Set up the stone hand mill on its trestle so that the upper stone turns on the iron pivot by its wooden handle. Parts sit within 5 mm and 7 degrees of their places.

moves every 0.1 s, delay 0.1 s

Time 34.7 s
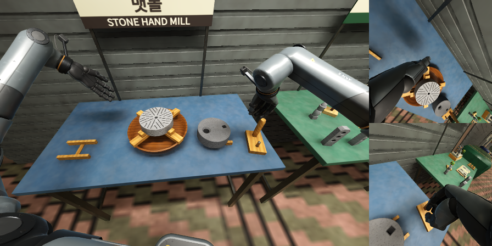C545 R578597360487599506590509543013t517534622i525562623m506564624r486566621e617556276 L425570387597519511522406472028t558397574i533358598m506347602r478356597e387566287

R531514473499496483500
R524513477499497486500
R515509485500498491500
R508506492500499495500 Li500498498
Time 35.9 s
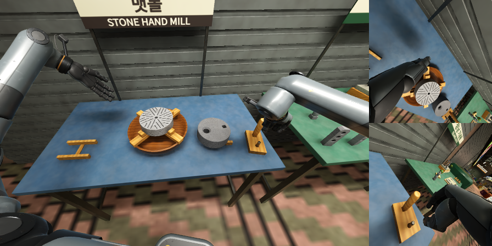C545 R591611351509599505587490548022t517528623i525566624m506566624r486566621e622557268 L425570387597519511522406472029t558397574i533357596m506347602r478356597e387566287

R500549501
R500547500
R500536499
R500522499
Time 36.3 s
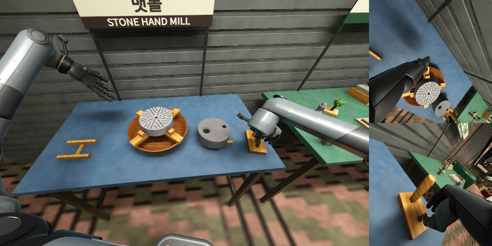C545 R591631351509599505587490548022t517528623i525566624m506566624r486566621e620565269 L425570387597519511522406473029t558397574i533357596m506347602r478356597e387566286

R500510500
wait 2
R500500500
Rr500497500
Rt501510498i500495499m500498499
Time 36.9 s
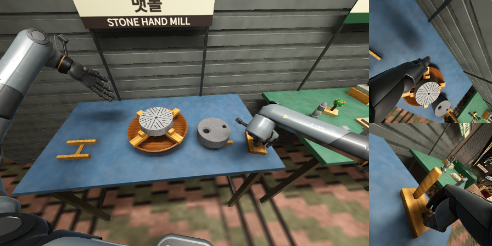C545 R591633351509599505587490548022t517528623i525566624m506566624r486566621e620566269 L425570387597519511522406472029t558397574i533357596m506347602r478356597e387566287

Rt500502500i500498500m500498500
Rt500506499i500497500
Rt501516495i499491498m500495499r500499500
Rt500499500i500501500m500501500
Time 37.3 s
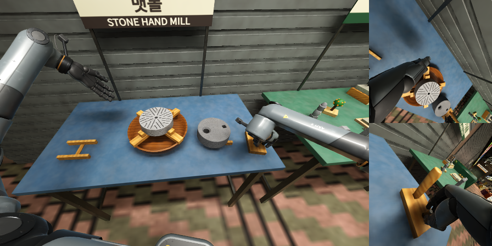C545 R591633351509599505587490548010t517535622i525562624m506563624r486563621e620566269 L425570387597519511522406472029t558397574i533357596m506347602r478356597e387566287

Rt501508497i500495498m500497499r500496500
Rt501504499m500499500
Rt502517494i499489497m500495499
Rt504526488i499484494m500493497
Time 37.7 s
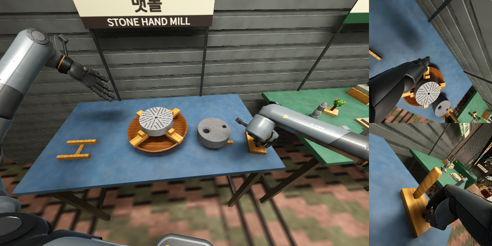C545 R591633351509599505587490548005t517539621i525561623m506561623r486560621e620566269 L425570387597519511522406472029t558397574i533357596m506347602r478356597e387566287

R500497500t504526487i499483493m500493497e500503499
R500493500t505526487i498480492m500491497r500497500
R500490499t505522490i498481493m500492498
R500485500t504515494i499485495m500494498
